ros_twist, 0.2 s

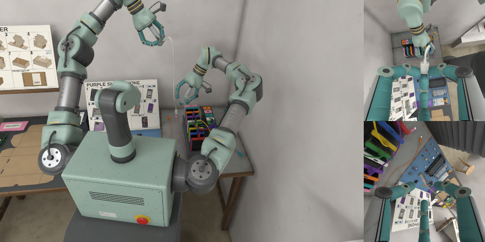R 536 -105 336, -25 43 -87, -38 78 50, 44, tips 0 -30 146, 26 15 147, -26 15 146. L 531 -7 605, 5 -50 -86, -83 -51 25, 9, tips 0 16 133, 14 -8 133, -4 -3 127. Base. Camera -381 -205 1002, 75 8 -66, 12 -99 2

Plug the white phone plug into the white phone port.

right_twist: {linear: {x: 0.000, y: 0.000, z: 0.000}, angular: {x: 0.00, y: 0.00, z: 0.00}}
right_gripper: {position: 0.044}
right_thumb: {thumb_x: 0.000, thumb_y: 0.000, thumb_z: 0.000}
right_index: {index_x: 0.000, index_y: 0.000, index_z: 0.000}
right_middle: {middle_x: 0.000, middle_y: 0.000, middle_z: 0.000}
left_twist: {linear: {x: 0.000, y: 0.000, z: 0.000}, angular: {x: 0.00, y: 0.00, z: 0.00}}
left_gripper: {position: 0.000}
left_thumb: {thumb_x: 0.000, thumb_y: 0.000, thumb_z: 0.000}
left_index: {index_x: 0.000, index_y: 0.000, index_z: 0.000}
left_middle: {middle_x: 0.000, middle_y: 0.000, middle_z: 0.000}
cmd_vel: {linear: {x: 0.000, y: 0.000}, angular: {z: 0.00}}
